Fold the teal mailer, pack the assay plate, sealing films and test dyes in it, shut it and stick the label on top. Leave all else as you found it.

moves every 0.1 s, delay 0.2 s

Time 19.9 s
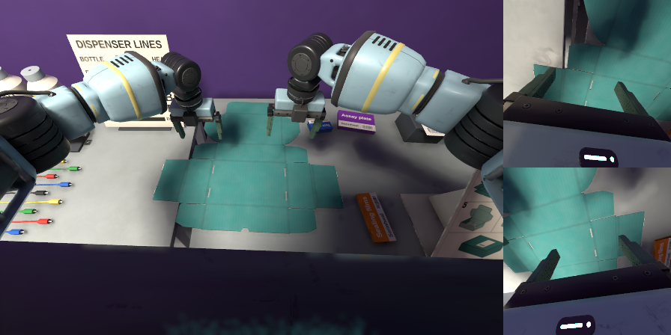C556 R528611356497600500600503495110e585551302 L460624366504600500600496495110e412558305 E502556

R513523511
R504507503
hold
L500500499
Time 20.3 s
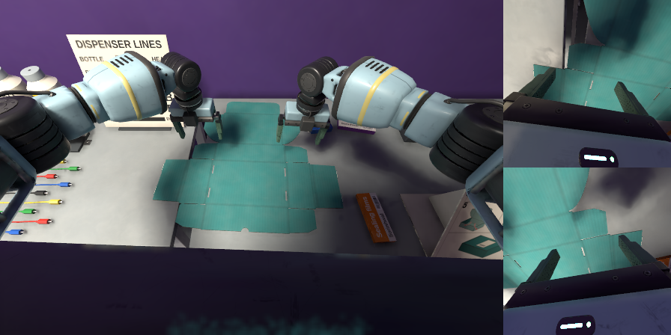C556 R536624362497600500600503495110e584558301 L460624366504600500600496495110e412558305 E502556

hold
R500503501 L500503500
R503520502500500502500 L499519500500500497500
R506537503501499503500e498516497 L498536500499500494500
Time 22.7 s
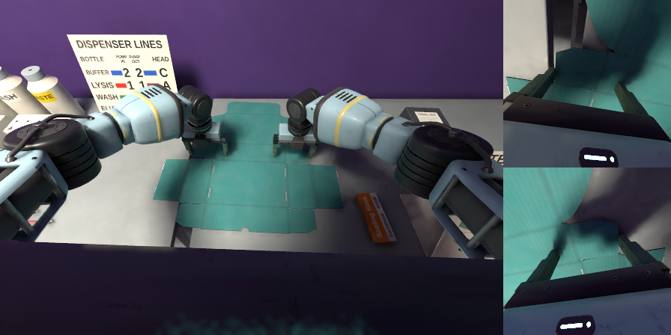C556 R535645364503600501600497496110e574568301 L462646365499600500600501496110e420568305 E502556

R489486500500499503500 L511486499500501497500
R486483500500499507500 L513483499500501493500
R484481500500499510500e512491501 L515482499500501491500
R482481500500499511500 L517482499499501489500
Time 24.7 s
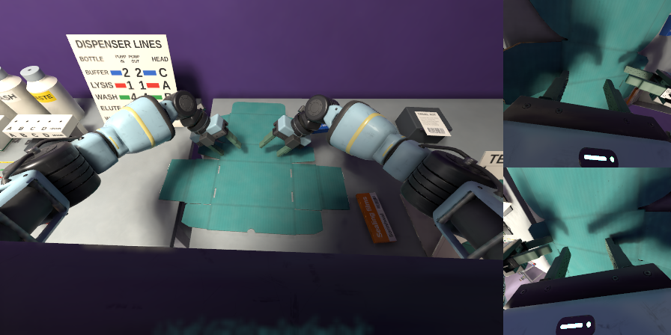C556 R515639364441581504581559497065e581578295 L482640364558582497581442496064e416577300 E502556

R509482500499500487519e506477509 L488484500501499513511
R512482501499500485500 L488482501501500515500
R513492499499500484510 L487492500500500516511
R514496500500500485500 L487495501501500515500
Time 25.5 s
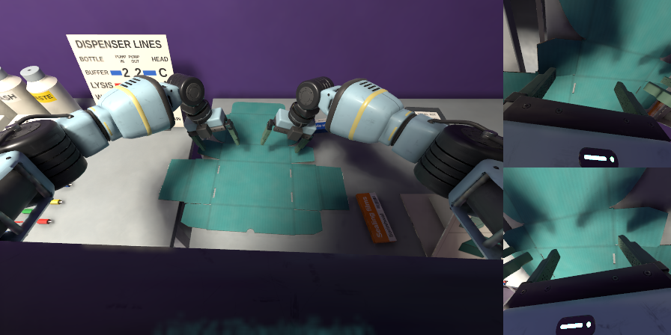C556 R523633362473596503596527497110e582567299 L473633363527596499596473496109e414567303 E502556

R511504451499500493500e530496489 L485504453500500506500
R511505452499500493500 L485504454500500505500
R511504453499500493500 L485504454500501505500
R511504452499500494500 L485504454499501505500e476498485
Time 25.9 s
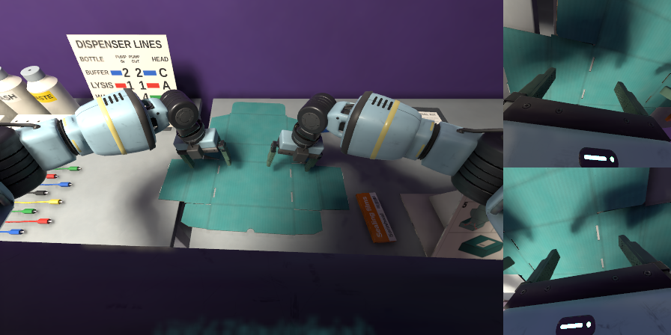C556 R529635340486599502599514496110e597565294 L466635342516599500599484496109e396566296 E502556

R511504453499500496500 L486504454499500504500e477497485
R510506454499500498500 L487505455e477499483
R509507456 L487507458
R506510467 L490510468
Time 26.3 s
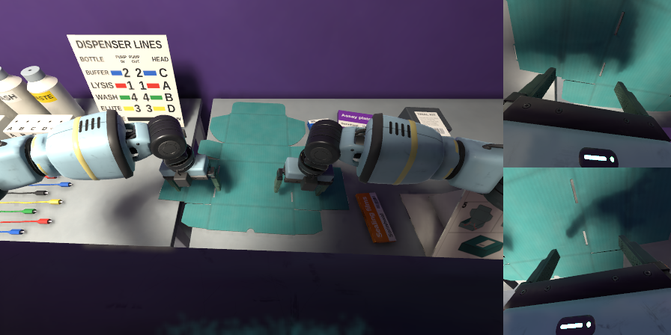C556 R533636322492600502600508496110e604565290 L460636324511599500599489495109e388566291 E502556

R504515478 L494515478
R502516489 L497516489
R501514496 L499513496
R500512499 L500512499
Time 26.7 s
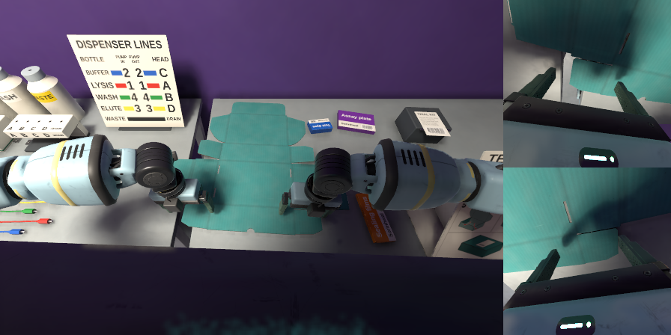C556 R535641309493600502600507496110e610569285 L456642311511599499599489495109e381567285 E502556

R500510499 L500510500
R500507500 L500506500
R500507500
hold
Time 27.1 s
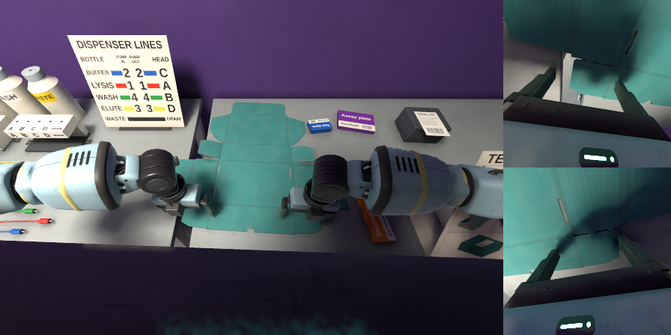C555 R536645309494600502600506496110e610571285 L456645312510600500599490495109e382570285 E502556

hold
R501501500e503497500
R502497500499500501500
R506497500 L504505499
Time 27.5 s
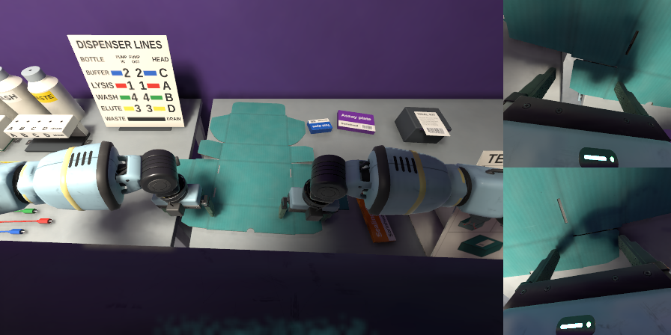C555 R536645309495600502600505496109e609571285 L456645311509600500600491495109e382570285 E502556

R508498501 L509505499500501497500
R506504501 L513504498499502496500
R502509501 L518504497
R497507501 L517504498
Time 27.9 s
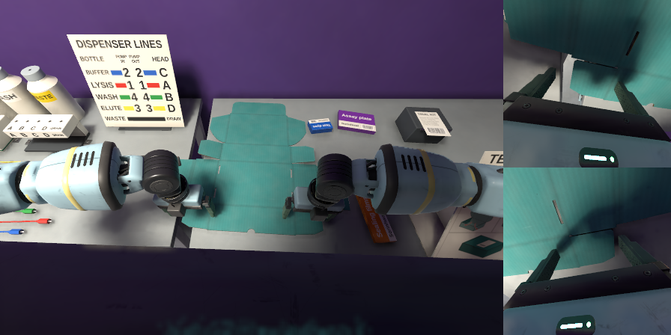C556 R539645308494600501600506496110e612569284 L458645311507600499600493495110e384570286 E502556

R493505501 L516504498
R489504501 L514504498
R487503501500499503500 L514504498
R488501500500499500500 L506502501500501497500
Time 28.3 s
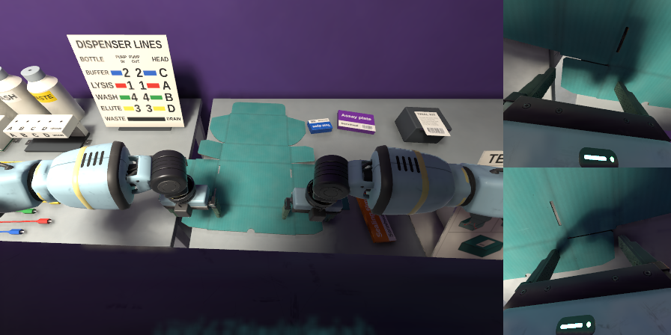C555 R538646309497600501600503495110e610570285 L462645310508600499600492494109e386571287 E502556

R490498500500499496500 Le500496501
R492496500499499494500
R493494500499499494500
R492490500500499499500
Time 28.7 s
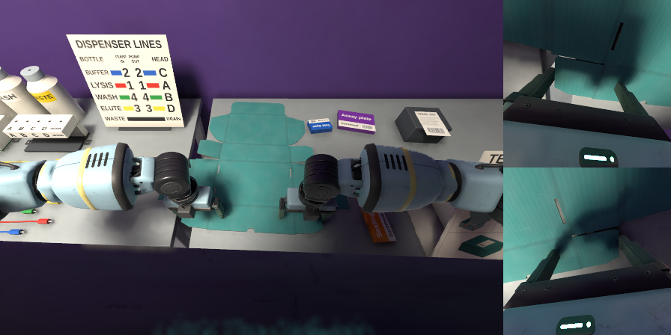C556 R536645309503600501600497495110e606570287 L463647310509600499599491494110e387572288 E502556

R490486500501499504500
R488482500501499507500
R485480500500499510500
R483480500500499511500 L506499499
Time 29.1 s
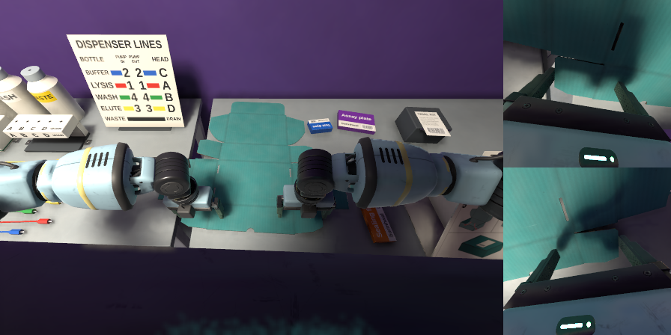C556 R534640309506600501600494495110e603569290 L463647310509600499599491494110e387572288 E502556

R482483500500499511500e505494499
R486491500500499508500
hold
hold
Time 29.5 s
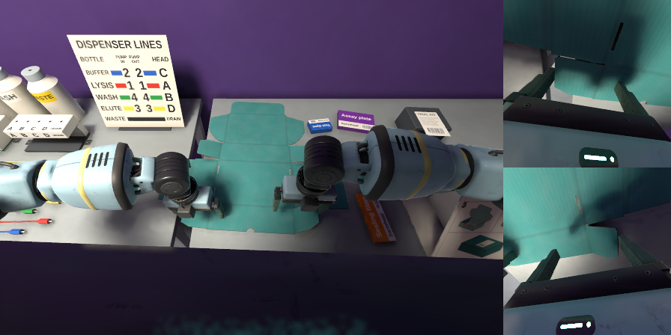C556 R530631309495600501600505496110e606565290 L463647310509600499599490494110e387572288 E502556

hold
hold
R490500500500500509500
R486496500501500514500
R484497499501499513500
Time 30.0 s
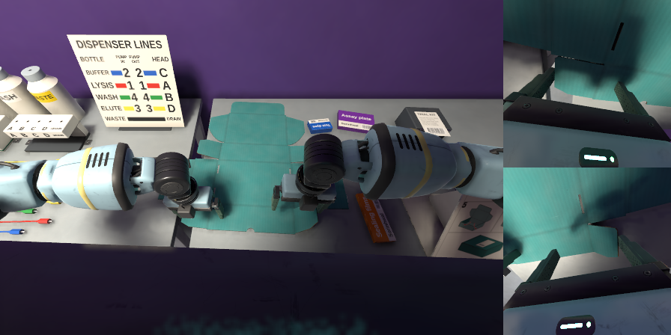C556 R529631309495600501600505496110e606565290 L463647310509600499599491494110e387572288 E502556

R483500499500499509500 L506499500500500499500
L506497500500501503500
R491507499 L506495500501501508500
L507493500501500510500
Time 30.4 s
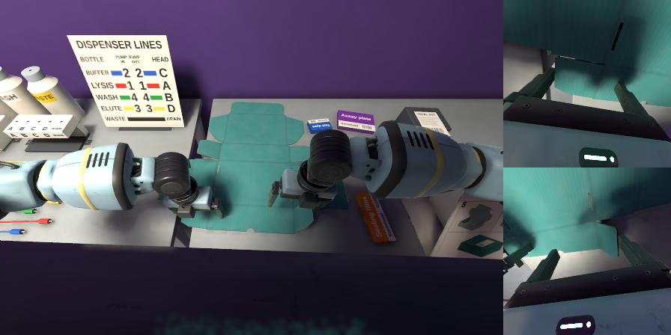C556 R525627310486599502599515496110e607565289 L463647310508600499600492494110e389572289 E502556

L507492500501500509500
L509489500
L510486500500501497500
L512483500499501493500
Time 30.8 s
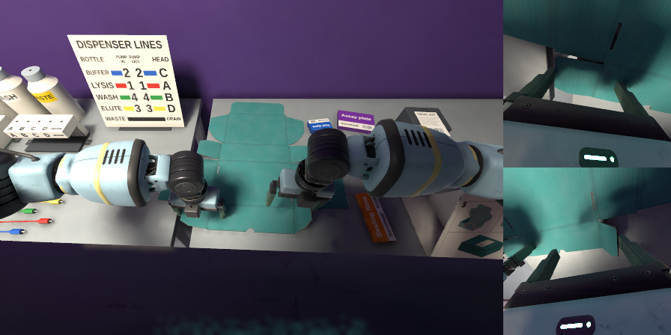C556 R525627310486599502599514496110e607565289 L463645310493600500600507494110e394571293 E502556

L514481500499501491500
L516481500499501490500
L518482500499501489500
L518483500499500489500
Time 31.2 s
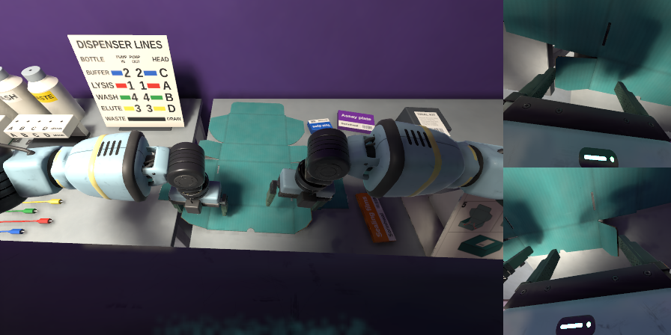C555 R525627310486599502599514496110e607565289 L467636310499600499600501494110e393569294 E502556

R495503500500499505485 L516483499500500489487
R492496500500500509500 L517486498499500486500
R488492499500500513465 L517490498499500483473e488500492
R486496500500500515500 L518495498499500482500e487504489
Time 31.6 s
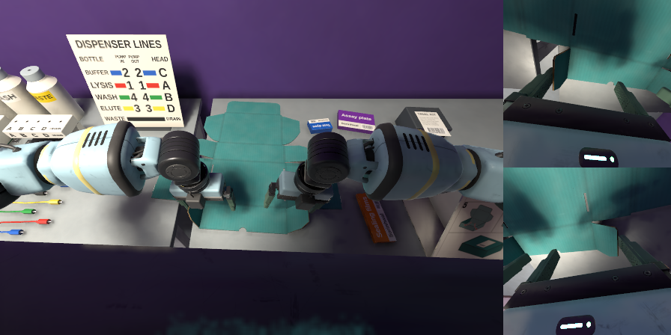C556 R523628309481598502598520496102e608566287 L474629309515599499599485493097e391568292 E502556

R485502501501500517484 L516501499498500482482e488509486
R487510501501500519500 L513509500498500482500
R491516500500500518500 L508516500499500482500
R497519500500500513500 L504519499499500486500
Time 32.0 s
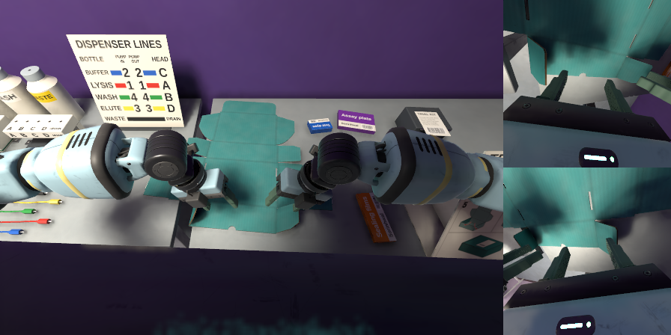C556 R518627309461592502592539497065e612569283 L481627309538592497592462494065e387570288 E502556

R500521500501500509500 L500521500499500491500
R501521500 L499522500500500495500
R501520500e498506498 L499521500
R500513500 L500512500
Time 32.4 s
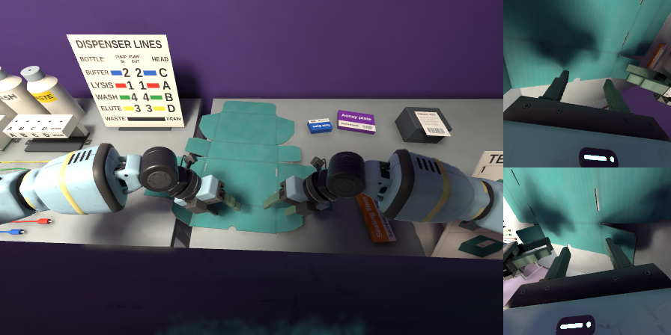C556 R516635309443582503582557497065e616576276 L483635309556583495582444495065e383576281 E502556

R501503500500500499509 L499503500500500502509
R504491500500500494500 L495492500500500507500
R509482500499500488519 L490482500500500512520
R511483500499500485500 L488483501501500515500
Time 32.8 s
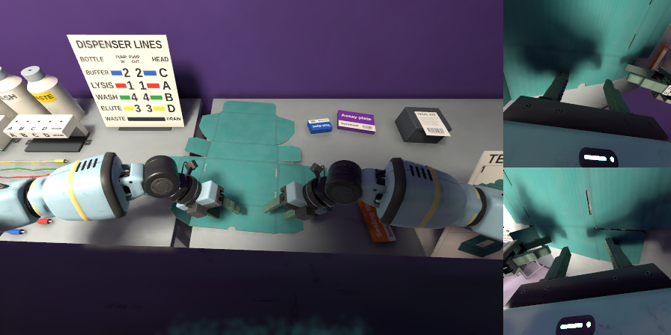C556 R516639309443582503582557497065e615577276 L483640309557582496582443494065e383578280 E502556

R513492499499500484511 L487492501501500516510
R514497499499500484500 L487497501501500516500
R514498503500500485514 L487497504501500515515e509489514
R518500517500500487500 L484500520501500513500e509488513
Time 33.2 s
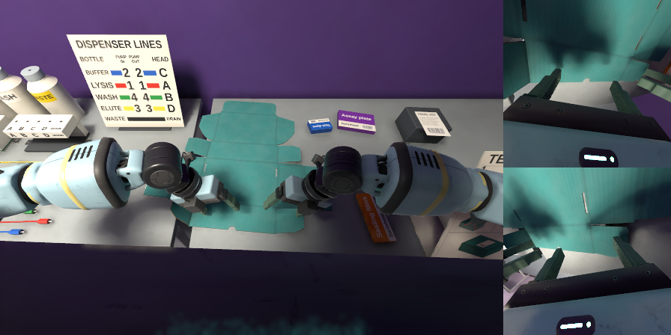C556 R521634309461592502592539497095e613572281 L478634309539592497592461494095e385573285 E502556

R522503533499500490500 L482503537501500510500e511491512
R524505541499500491500 L481505544500500509500e512492512
R524506542500500491500 L481505545500500509500
R522504542500500491500 L483504545501500509500
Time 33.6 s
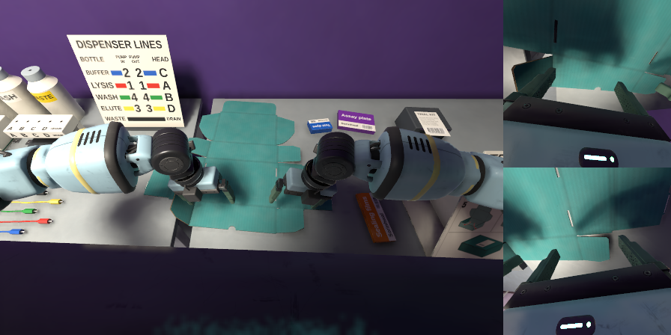C556 R529633317479598502598521496109e610568286 L471634318520598498598479494110e389569291 E502556

R519504543500500491500e482492515 L485504545501500509500
R514504544 L490504547501500506500
R509503546501500498500 L495503548
R506503547 L499503548
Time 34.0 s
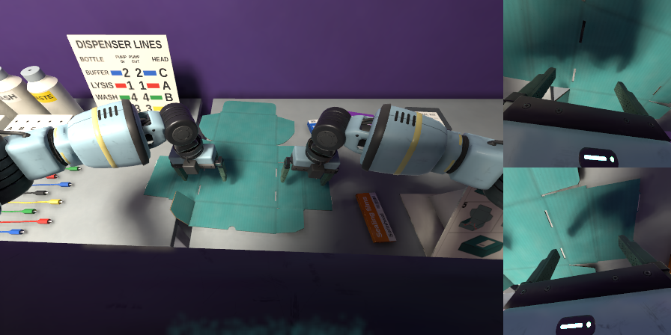C556 R539636335493600501600507496109e604565291 L463636337507600498600493494110e397566296 E502556

R504504545 L501504546e533498514
R503509538 L502508540e533499512
R502513529 L501512531e531503508
R501516516 L501516517
